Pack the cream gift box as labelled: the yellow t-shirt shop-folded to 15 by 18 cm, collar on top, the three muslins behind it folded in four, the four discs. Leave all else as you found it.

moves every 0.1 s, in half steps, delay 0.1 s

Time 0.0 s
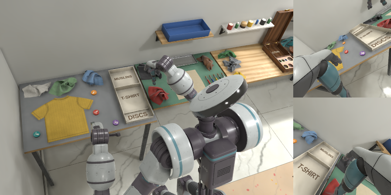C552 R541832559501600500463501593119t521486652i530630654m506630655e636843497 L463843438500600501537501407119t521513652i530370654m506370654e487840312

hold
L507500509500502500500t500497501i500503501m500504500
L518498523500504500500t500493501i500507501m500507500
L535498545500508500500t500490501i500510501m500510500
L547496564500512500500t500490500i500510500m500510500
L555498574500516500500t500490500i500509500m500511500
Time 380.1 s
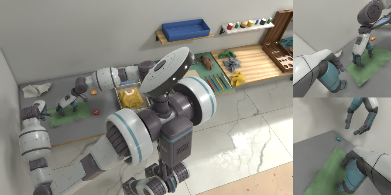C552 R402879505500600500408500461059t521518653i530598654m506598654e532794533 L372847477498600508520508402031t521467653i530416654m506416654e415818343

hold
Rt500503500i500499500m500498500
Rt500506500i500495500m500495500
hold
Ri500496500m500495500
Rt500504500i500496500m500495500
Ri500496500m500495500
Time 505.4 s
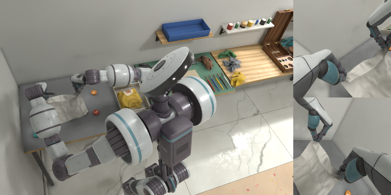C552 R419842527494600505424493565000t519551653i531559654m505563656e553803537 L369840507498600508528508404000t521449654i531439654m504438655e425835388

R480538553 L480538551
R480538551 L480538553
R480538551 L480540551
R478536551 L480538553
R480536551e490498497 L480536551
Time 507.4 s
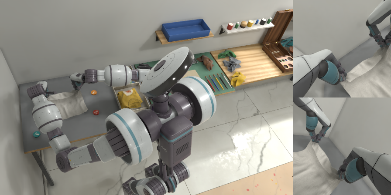C552 R415855539491599508424488564000t519551653i531559654m505563656e554806535 L365854519496599512528512405000t521449654i531440654m504438655e428837395

R519510453 L520508451504500500500
R517514453502500502500 L517514453504500500500
R515518459502500502500 L515518459504500500500
R512514471 L512514471
R507508486
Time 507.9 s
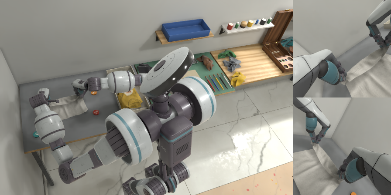C552 R419858529488599510425485564000t519551653i531559654m505563656e558811533 L369857508495599515528516405000t521449654i531440654m504438655e433841383

L502504496
hold
L500502500
hold
hold
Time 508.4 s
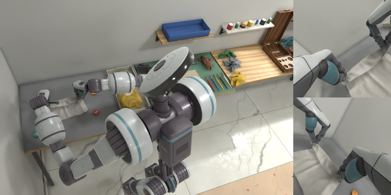C552 R419859528488599510425485564000t519551653i531559654m505563656e558811533 L369857508495599515528516405000t521449654i531440654m504438655e433841382

hold
R504500494 L504502494
R507502488502500502500 L509504485502500500500
R513506481 L514506475
R516510475502500502500 L516508469504500500500
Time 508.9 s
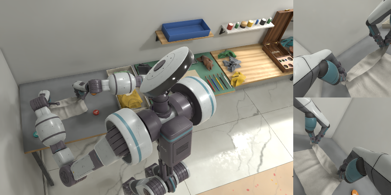C552 R421860526488599510425484564000t519551653i531559654m505563656e559813532 L371858504495599516528517405000t521449654i531440654m504438655e435842379

R518512473502500502500e514510495 L518510467
R516514471502500502500e514510495 L517514465504500502500
R514516471502500502500 L514514467
R514518467504500502500 L515520465504500500500
R514520467504500502500 L512520467504500500500
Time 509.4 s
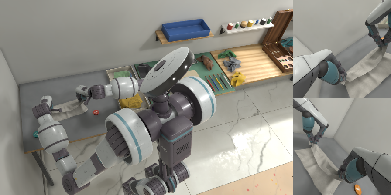C552 R424863519485598512425481564000t519551653i531559654m505563656e563816530 L375861497494598519528520406000t521449654i531440654m504438655e440844369

R514522467504500504500 L512524467504500500500e529512464
R510526475 L510524475504500502500e528510474
R507530484502500502500 L507530484504500500500
R502532494504500504500 L500532494504500502500
R502540496504500504500e509514489 L500540498504500500500
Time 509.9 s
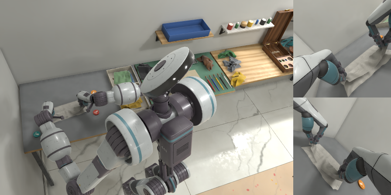C552 R426869514482597515426477563000t519551653i531559654m505563656e565821526 L377868491493597522528523407000t521449654i531440654m504438655e446846363

R500536498 L502534500504500500500
R500522502502500502500 L500524500504500500500
R502514500
hold
hold
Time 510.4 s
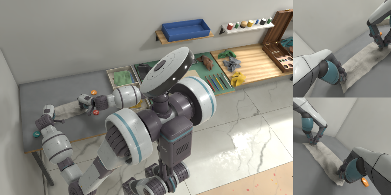C552 R426874514481597516426475563000t519551653i531559654m505563656e567823525 L377873492493597525528526407000t521449654i531440654m504438655e448847361

hold
L500502500
hold
hold
R500500498 L502500496
R500502494 L505500492
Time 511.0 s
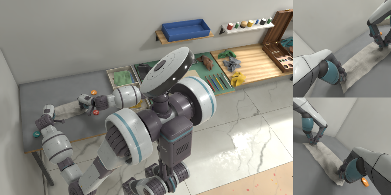C552 R426875514481597516426475563000t519551653i531559654m505563656e567823525 L377873491493597525528526407000t521449654i531440654m504438655e448847361

R503502492 L505502488
R503502492 L503502488
R502500494 L503502488
R502502494 L505502490
hold
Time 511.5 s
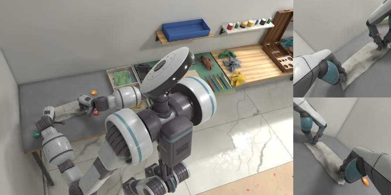C552 R427875512481597516426475563000t519551653i531559654m505563656e567824524 L378874489493597525528526407000t521449654i531440654m504438655e449847358

hold
R500500500
L500500500
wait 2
R502500496t506530486i498481491 L500500496
R504500494t504519491i499494497m502495495 L503500492t503479491i498509496m502503496
R507500492t503498498i500509501m501510499 L503500490t501501498i500493500m501488500
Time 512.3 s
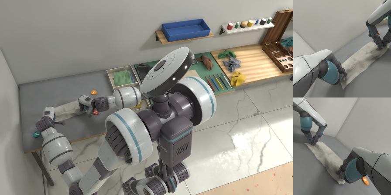C552 R427875511481597516426475563000t519551653i530560654m505563655e567824523 L378874488493597525528526407000t521449654i531439654m504438655e450847357

R506500494t502483501i501521501m501516500 L503500492t501514500i499480501m501481500
R506500494t502479502i500518501m500514499 L503500492t501519500i500482500m500482500
R506500494t501484502i499514500m500513500 L503500492t500516501i499485500m500489500
R507500492t500494500m500507500 L503500490
R507500492 L503500490
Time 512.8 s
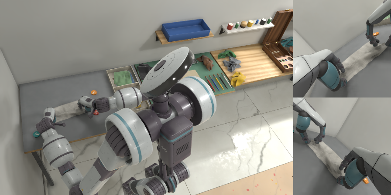C552 R429875509481597516426475563029t522533654i530582655m506583654e568825523 L379874485493597525527526407029t521466653i530417655m505417654e450847355

R507500492 L503500490t500501500
R506500494i500501500 L503500492
hold
L500500498
R500500500
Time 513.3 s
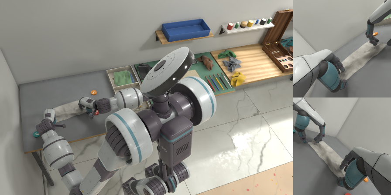C552 R430875508481597516426475563030t522533653i530583655m506584654e569825523 L380874484493597525528526407030t521467653i530417655m506417654e451847354

hold
Rm500499500
R500494498e498494506 L500494500
R500482498e497492510 L500482498
R500470498500498500500e497486514 L498470496
R500462498498494498500 L496462496498502500500
R494458502498488496500 L492458497496504500500
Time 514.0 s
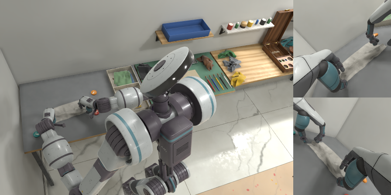C552 R431871508481597516426475562030t522532653i530583655m506583654e569823525 L379870483493597525527526407030t521467653i530417655m506417654e449846353

R488460503496484494500 L490460497492504499500e469486510
R482466505494482494500 L488468497492504497500
R475468508494480494500 L484470497492504497500
R475478510494482494500 L484478495492504497500
R475484508496486496500 L488484497494504498500
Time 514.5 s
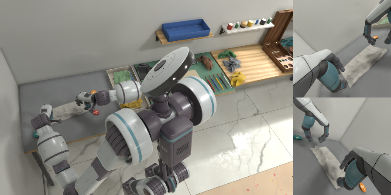C552 R426862509484598510415482550030t522532653i530583655m506583654e565814532 L376861482495598518524519405030t521467653i530417655m506417654e441842355

R483490507498492498500 L492492499
R492496503
hold
hold
hold
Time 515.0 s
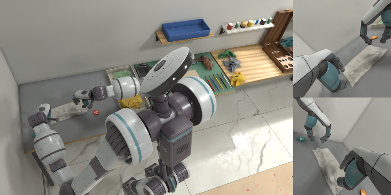C552 R424861510485599508414483547030t522532653i530583655m506583654e564813533 L375860482496598517523518404030t521467653i530417655m506417654e439841355

R494500500500492498500t500498500i500502500m500502500 L500498498498500500500
R486502499498484498500t500495500i500505500m500506500e491478515 L498496498
R476500498498476496500t500492500i500508500m500509500 L496490498498502500500
R472504498498470494500t500490500i500510500m500510500 L496490498498502498500
R466502498498466494500t500490500i500510500m500510500 L496486496496502498500
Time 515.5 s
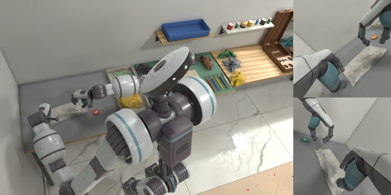C552 R421861509487599506408485537043t521526653i530590655m506590654e560807536 L375858481496599516522516404030t521467653i530417655m506417654e437841355

R466504498498464494500 L496486496
R468506498496464494500 L496486494496500500500
R470506500496464494500 L496486494
R470506500498466494500 L494486494496502500500
R468506500498466494500e455450513 L494486494
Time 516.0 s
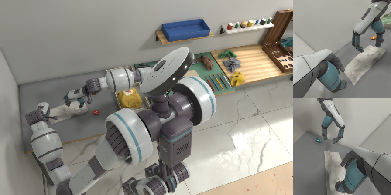C552 R412863509492600501400492504060t521518653i530598655m506598654e551797540 L374854480497599513522513403030t521467653i530417655m506417654e434839355

R468510500498466494500e451452510 L494486494496502500500
R468514502498464496500e450458504 L494484494
R470520502500464496500 L496482494498502498500
R470522504502466494500 L496480494498502498500
R470526502502466494500 L494480494496502500500
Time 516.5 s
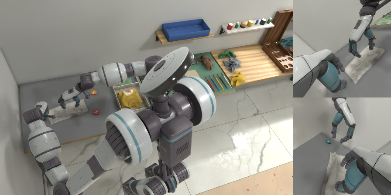C552 R405867509497600500404497474060t521518653i530598655m506598654e539787540 L373850478498599511520511403030t521467653i530417655m506417654e431836355

R472530500500466494500 L495482492
R476526500500472496500 L494484494
R484520501500480498500 L498488496498500498500
R492510501 L500494498
R498504500500496500500
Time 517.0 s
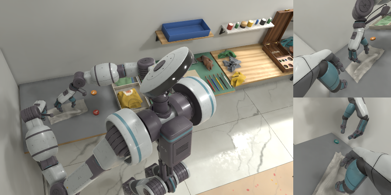C552 R400872509500600499411499454060t521518653i530598655m506598654e530790534 L372847477498600509520509402030t521467653i530417655m506417654e428834355

R500500500
hold
hold
R500506502 L500500500
R500512504
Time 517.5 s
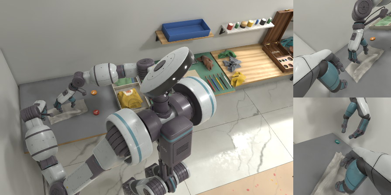C552 R399872509500600499411500454060t521518653i530598655m506598654e529790534 L372847477498600508520509402030t521467653i530417655m506417654e428835355

R500518504
R500522504
R500524504e494504494
R500524502e494504494
R500518502
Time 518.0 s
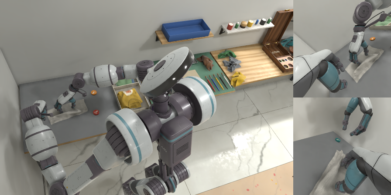C552 R399877510500600499411500454060t521518653i530598655m506598654e528792532 L372847477498600508520509402030t521467653i530417655m506417654e428834355

R500516500
R500508500
R500504500502500500500
hold
hold
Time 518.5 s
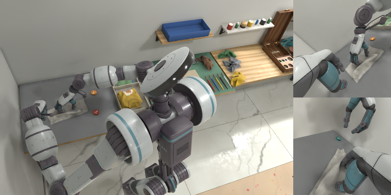C552 R399879510500600500411500454060t521518653i530598655m506598654e528792532 L372847477498600508520509402030t521467653i530417655m506417654e428834355

hold
R500506500
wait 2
Rt500505500i500496500m500497500
Rt500507500i500495500m500495500
Ri500495500
Ri500494500m500495500
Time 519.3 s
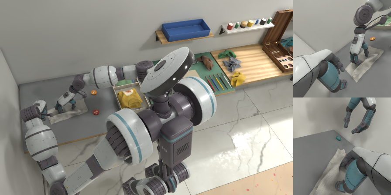C552 R399879510500600500411500454052t521521653i530594655m506594654e528792532 L372847477498600508520509402030t521467653i530417655m506417654e428834355

Rt500505500i500494500m500495500
Ri500494500m500495500
Rt500505500i500494500m500495500
Rt500505500i500494500m500495500
Rt500506500i500494500m500495500
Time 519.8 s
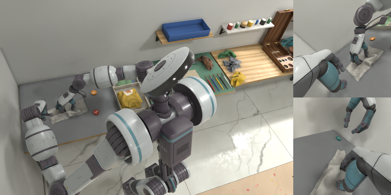C552 R399879510500600500411500454042t521523654i530586655m506586654e528792532 L372847477498600508520509402030t521467653i530417655m506417654e428834355

Rt500506500i500494500m500495500
Rt500507499i500494499m500495500
Rt500507499i500494499m500495500
Rt500507500i500494500m500495500
Rt500506500m500495500
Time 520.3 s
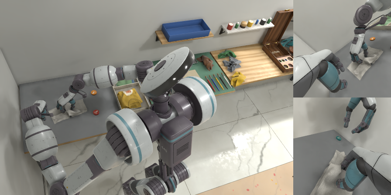C552 R400879510501600500411501454030t521528653i529577654m506579654e528792532 L372847477498600508520509402030t521467653i530417655m506417654e428834355

Rt500507500i500496500m500495500
Rt500508499i500494500m500495500
Rt500509499m500495500
Ri500495500m500495500
Rt500506500i500494500m500495500
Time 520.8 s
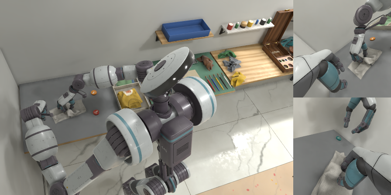C552 R399879510500600500411500454014t521536653i529569655m506571654e528792532 L372847477498600508520509402030t521467653i530417655m506417654e428834355

Rt500505500i500494500m500495500
Rt500506500i500494500m500495500
Rt500507500i500494499m500495500
Rt500507500m500495500
R498508500t500509499
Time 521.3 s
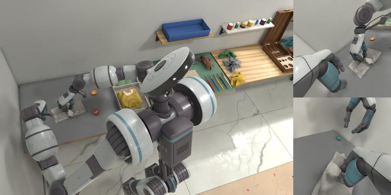C552 R400879510500600500411500454002t521540654i529562655m506563655e528792532 L372847477498600508520509402030t521467653i530417655m506417654e428834355

Rt500510499m500497500
Rt500510499
Rt501511497i500494498m500497498
Rt502524492i499486495m501493496
Rt504535486i499479491m501489494
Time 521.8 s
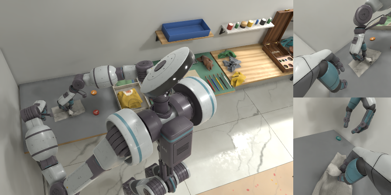C552 R399879510501600500411501454000t521543655i529562655m506561655e528792532 L372847477498600508520509402030t521467653i530417655m506417654e428834355

Rt504537484i499477489m501489494
hold
hold
Rt504536485
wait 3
R500494498
R500478498
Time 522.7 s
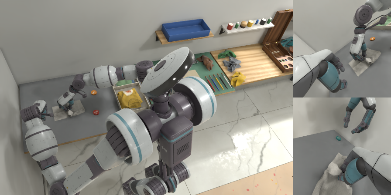C552 R399879510500600500411500454000t522544654i529563655m505559654e528792532 L372847477498600508520509402030t521467653i530417655m506417654e428834355

R498456500
R500438502
R502432500
R502432500e506462523
R502432504498502500500e506458523
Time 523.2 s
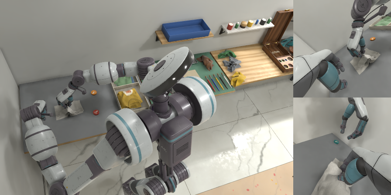C552 R399864510500600500411500454000t522544654i529563655m505558653e530785537 L372847477498600508520509402030t521467653i530417655m506417654e428834355

R505432510
R509432515498504498500
R513434519
R514440521500504500500
R516446527
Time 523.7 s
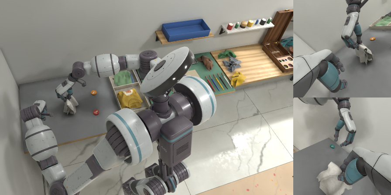C552 R402848514500600500410500456000t522544654i529563655m505558653e534776542 L372847477498600508520509402030t521467653i530417655m506417654e428834355

R522456532500502500500e524470522
R525460538
R533464547500502498500
R537472549
R535480545498502500500
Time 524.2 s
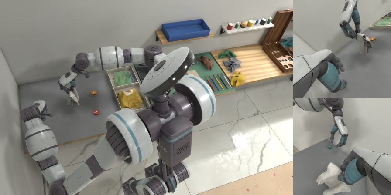C552 R409838524500600500409500458000t522544654i529563655m505558653e542771548 L372847477498600508520509402030t521467653i530417655m506417654e428834355

R525486536
R514494521
hold
hold
hold
